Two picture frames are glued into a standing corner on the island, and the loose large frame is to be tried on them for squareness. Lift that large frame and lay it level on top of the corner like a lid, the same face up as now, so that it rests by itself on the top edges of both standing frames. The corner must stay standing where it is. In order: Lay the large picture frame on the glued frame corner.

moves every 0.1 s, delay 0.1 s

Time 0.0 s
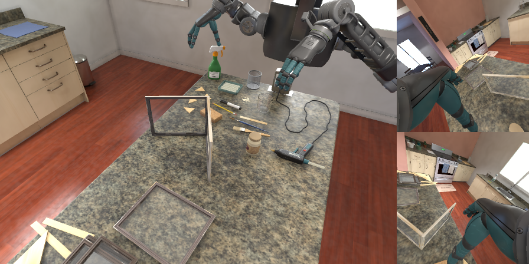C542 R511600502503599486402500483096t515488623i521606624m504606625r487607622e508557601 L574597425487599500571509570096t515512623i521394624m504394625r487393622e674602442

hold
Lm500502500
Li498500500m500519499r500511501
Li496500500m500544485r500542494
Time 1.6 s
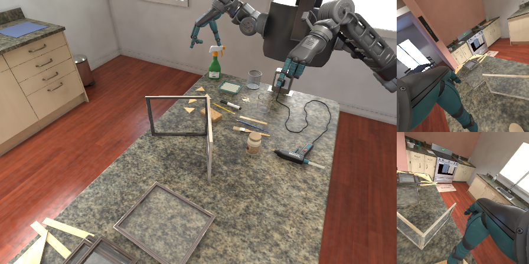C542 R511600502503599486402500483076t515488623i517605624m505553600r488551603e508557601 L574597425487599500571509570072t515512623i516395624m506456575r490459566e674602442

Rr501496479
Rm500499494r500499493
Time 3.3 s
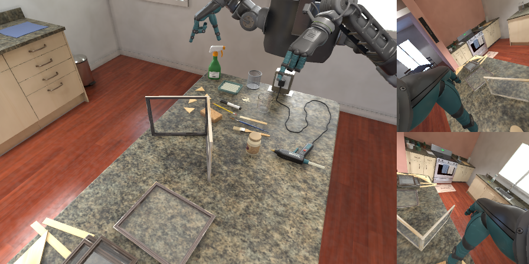C542 R510594501503599486401500483072t515488623i516605624m506544575r490540567e507551600 L573591424487599501572509569072t515512623i516395624m506456575r490459566e673596440

B536500486
B544500483
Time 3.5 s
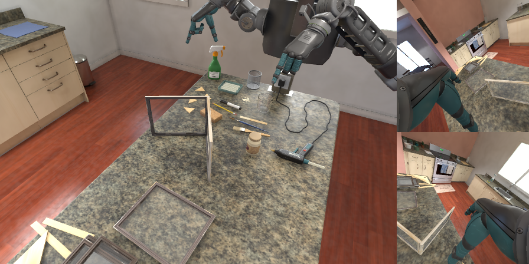C542 R505594497502599486401500485072t515488623i516605624m506544575r490540567e505551597 L567591419487599501573509568072t515512623i516395624m506456575r490459566e669596435

B550501479
B556502477
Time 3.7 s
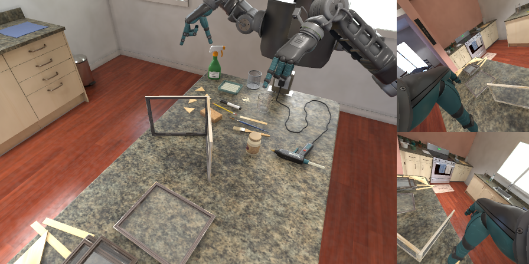C542 R499594492502599486401500488072t515488623i516605624m506544575r490540567e502551592 L559591412487599501575509566072t515512623i516395624m506456575r490459566e662596426

B561503475
B565504474
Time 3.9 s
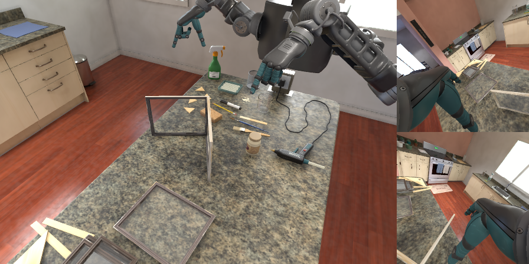C542 R492594485501599486400500491072t515488623i516605624m506544575r490540567e498551586 L548591403487599502577509563072t515512623i516395624m506456575r490459566e652596414

B567505473
B569507472
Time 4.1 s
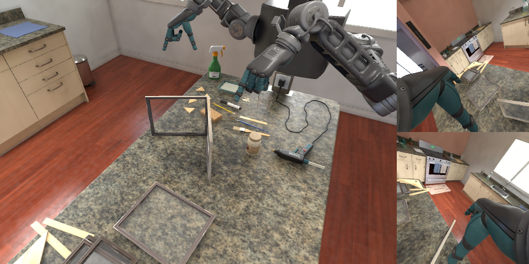C542 R483594477501599486400500495072t515488623i516605624m506544575r490540567e494551578 L536591393487599502580509560072t515512623i516395624m506456575r490459566e640596400

B568509472
B567510473
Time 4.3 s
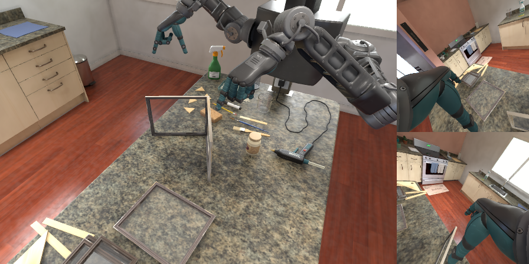C542 R474593469500599486400500500072t515488623i516605624m506544575r490540567e489551570 L523591383487599503582509556072t515512623i516395624m506456575r490459566e628596385

B564511474
B560512475
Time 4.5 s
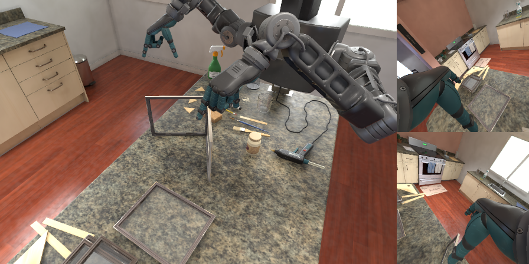C542 R466593461500599486400500504072t515488623i516605624m506544575r490540567e485551561 L512591373487599503584509553072t515512623i516395624m506456575r490459566e616596371

B554512477
B548511480
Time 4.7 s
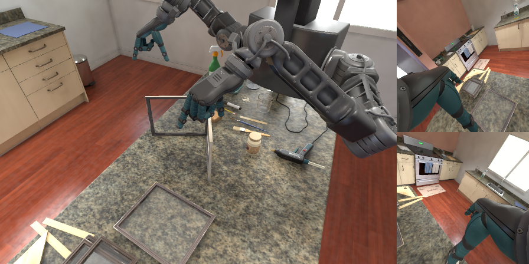C542 R459593455499599485400500508072t515488623i516605624m506544575r490540567e481551553 L501591365487599504586509550072t515512623i516395624m506456575r490459566e605596359

B541510483
B534509486
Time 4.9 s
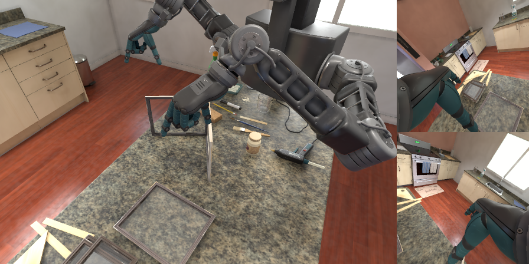C542 R453593449499599486401500510072t515488623i516605624m506544575r490540567e478551547 L493591358487599504588509547072t515512623i516395624m506456575r490459566e596596348

B526507489
B517505493
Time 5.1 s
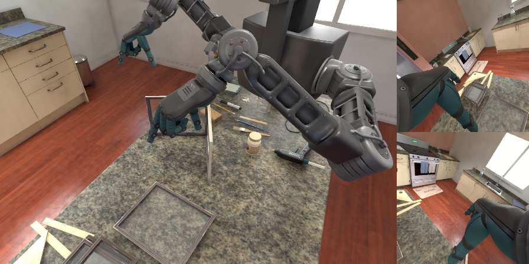C542 R449593445498599486401500512072t515488623i516605624m506544575r490540567e476551542 L487591354487599504589509545072t515512623i516395624m506456575r490459566e589596341

B508503496
hold
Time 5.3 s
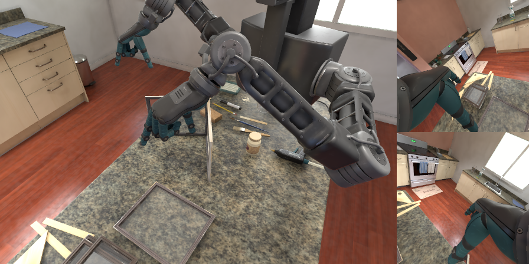C542 R447593444498599486401500513072t515488623i516605624m506544575r490540567e475551540 L485590352487599504589509545072t515512623i516395624m506456575r490459566e585596337

hold
hold
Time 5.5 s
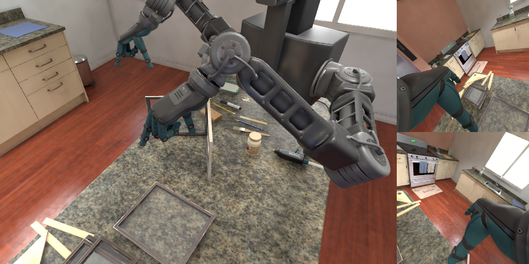C542 R448594444498599486401500514072t515488623i516605624m506544575r490540567e475551539 L485591352487599505589509544072t515512623i516395624m506456575r490459566e585596337

hold
hold
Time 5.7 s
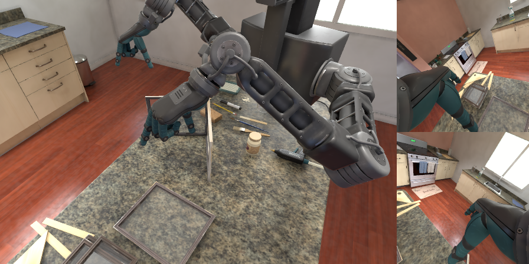C542 R448593444498599486401500513072t515488623i516605624m506544575r490540567e475551539 L485591352487599504589509544072t515512623i516395624m506456575r490459566e585596337

hold
R498500501
R496501503499500499500
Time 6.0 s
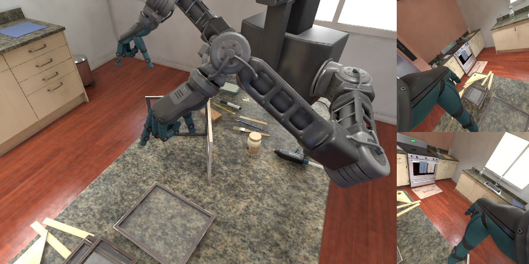C542 R448593444498599486401500513072t515488623i516605624m506544575r490540567e475551539 L485591352487599504589509544072t515512623i516395624m506456575r490459566e585596337

R494501504498501498500e501504506
R491502505497501497500e502504508
